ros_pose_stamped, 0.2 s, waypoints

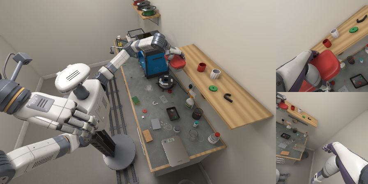R 246 -293 856, 0 0 -100, 100 0 0, 96, tips 15 -12 123, 21 106 124, 4 106 125, -13 107 122, -28 104 102. L 631 276 610, 11 3 -99, -94 -31 -11, 94, tips 14 6 124, 21 -108 121, 4 -98 126, -13 -101 122, -28 -104 102. Base. Camera 472 -446 1176, -12 63 -76, 99 6 -11
right_pose: {position: {x: 0.2455, y: -0.2928, z: 0.8559}, orientation: {x: 0.707, y: 0.707, z: 0.000, w: 0.000}}
right_gripper: {position: 0.0960}
right_thumb: {thumb_x: 0.0149, thumb_y: -0.0120, thumb_z: 0.1231}
right_index: {index_x: 0.0211, index_y: 0.1056, index_z: 0.1242}
right_middle: {middle_x: 0.0039, middle_y: 0.1063, middle_z: 0.1253}
right_ring: {ring_x: -0.0125, ring_y: 0.1067, ring_z: 0.1216}
right_little: {little_x: -0.0282, little_y: 0.1043, little_z: 0.1022}
left_pose: {position: {x: 0.6314, y: 0.2756, z: 0.6104}, orientation: {x: -0.808, y: 0.587, z: -0.036, w: 0.043}}
left_gripper: {position: 0.0941}
left_thumb: {thumb_x: 0.0141, thumb_y: 0.0062, thumb_z: 0.1236}
left_index: {index_x: 0.0209, index_y: -0.1080, index_z: 0.1212}
left_middle: {middle_x: 0.0041, middle_y: -0.0979, middle_z: 0.1257}
left_ring: {ring_x: -0.0131, ring_y: -0.1008, ring_z: 0.1219}
left_little: {little_x: -0.0277, little_y: -0.1036, little_z: 0.1021}
base: {forward: 0.0000, left: 0.0000, turn_left: 0.000}

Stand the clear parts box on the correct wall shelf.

right_pose: {position: {x: 0.2458, y: -0.2925, z: 0.8560}, orientation: {x: 0.707, y: 0.707, z: 0.000, w: 0.000}}
left_pose: {position: {x: 0.6609, y: 0.3246, z: 0.6254}, orientation: {x: -0.809, y: 0.586, z: -0.035, w: 0.044}}
left_gripper: {position: 0.0792}
left_thumb: {thumb_x: 0.0102, thumb_y: -0.0143, thumb_z: 0.1258}
left_index: {index_x: 0.0212, index_y: -0.0981, index_z: 0.1242}
left_middle: {middle_x: 0.0050, middle_y: -0.0860, middle_z: 0.1256}
left_ring: {ring_x: -0.0124, ring_y: -0.0932, ring_z: 0.1232}
left_little: {little_x: -0.0272, little_y: -0.1016, little_z: 0.1031}
